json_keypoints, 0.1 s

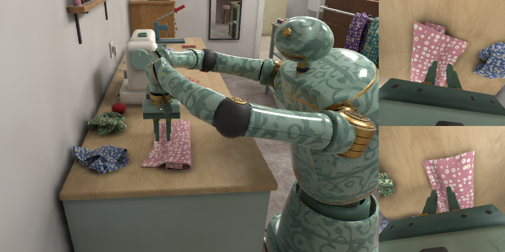R 646 -114 207, 0 0 -100, -100 2 0, 24. L 647 37 207, 0 1 -100, 100 -3 0, 24. Base. Camera 622 902 686, -6 -89 -46, -100 7 0
{"right": {"points": [646.3, -114.3, 326.7, 668.0, -114.5, 206.7, 624.3, -113.6, 206.7]}, "left": {"points": [646.6, 36.2, 327.2, 668.9, 36.3, 207.3, 625.4, 37.5, 207.1]}, "base": [0.0, 0.0, 0.000]}

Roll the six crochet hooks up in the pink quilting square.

{"right": {"points": [626.4, -111.9, 320.8, 667.9, -112.5, 200.7, 584.2, -110.8, 201.0]}, "left": {"points": [625.7, 38.7, 321.3, 667.8, 38.2, 201.5, 584.3, 40.5, 201.2]}}
